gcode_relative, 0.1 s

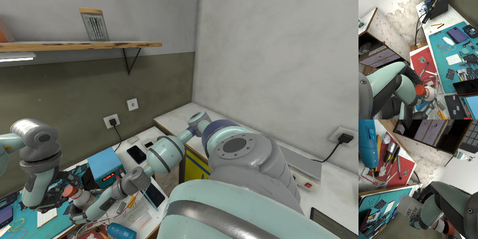R 476 -66 165, 94 22 -27, -27 95 -18, 41, tips 15 16 124, 21 73 125, 4 71 125, -12 69 122. L 481 -54 259, 2 -35 -94, 6 -93 35, 24, tips 15 -26 124, 24 -64 126, 6 -65 125, -10 -43 56. Camera 96 -76 654, 42 -71 -56, -85 -52 1

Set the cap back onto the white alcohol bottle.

T1 G91 G1 X0.0 Y0.0 Z0.0 A0.0 B0.0 C0.0 S26.1
T2 G91 G1 X0.5 Y-0.8 Z-2.2 A-1.7 B-0.3 C0.1 S8.8
